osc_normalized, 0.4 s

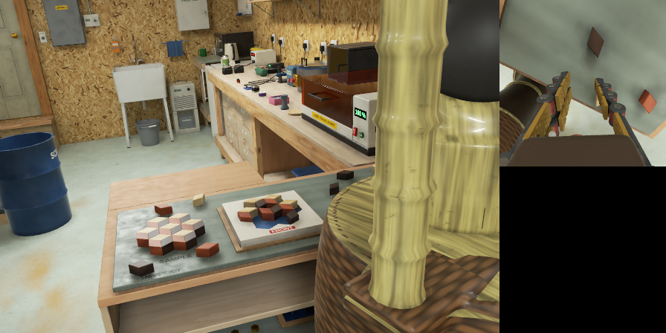R 363 -303 85, 1 1 -100, 24 -97 -1, 38. Base. Camera -221 449 499, 80 -49 -35, -55 -83 -7

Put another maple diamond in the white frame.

[-0.170, -0.276, -0.081, -0.005, 0.007, -0.167, 0.43, 0.000, 0.000, 0.000]
